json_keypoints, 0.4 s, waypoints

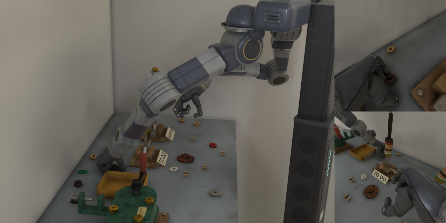R 375 -12 134, -33 38 -86, 76 65 0, 24, tips 16 20 106, 16 74 108, 7 43 74, -10 40 66, -21 39 60. L 527 280 0, 5 -40 -91, -99 -12 0, 24, tips 16 -20 107, 16 -74 107, 7 -44 74, -10 -40 66, -22 -39 60. Base. Camera -434 1482 782, 49 -80 -34, -85 -52 1
{"right": {"points": [414.1, -57.7, 237.6, 357.9, -26.1, 134.0, 391.2, 2.5, 134.0], "thumb": [16.3, 19.8, 106.0], "index": [16.4, 74.1, 107.6], "middle": [6.5, 43.2, 73.8], "ring": [-10.0, 40.1, 65.8], "little": [-21.4, 38.7, 59.6]}, "left": {"points": [521.0, 328.2, 109.2, 505.3, 277.2, -0.5, 548.9, 282.3, -0.3], "thumb": [16.4, -20.0, 106.6], "index": [16.4, -73.8, 107.5], "middle": [6.5, -43.9, 73.9], "ring": [-9.9, -39.9, 66.0], "little": [-21.5, -38.8, 59.6]}, "base": [0.0, 0.0, 0.000]}

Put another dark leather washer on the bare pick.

{"right": {"points": [413.3, -58.0, 237.7, 357.8, -25.9, 134.0, 391.2, 2.4, 134.1], "thumb": [16.1, 18.4, 106.4], "index": [16.3, 74.0, 107.6], "middle": [6.6, 43.7, 72.7], "ring": [-10.2, 39.8, 65.1], "little": [-21.2, 38.7, 59.7]}, "left": {"points": [521.2, 328.2, 109.4, 509.7, 277.8, -0.3, 544.5, 281.8, -0.2], "thumb": [17.5, -25.7, 106.7], "index": [17.8, -65.6, 108.0], "middle": [6.6, -43.7, 73.7], "ring": [-9.9, -39.8, 66.0], "little": [-21.3, -38.8, 59.5]}, "base": [-0.4, -0.2, 0.000]}
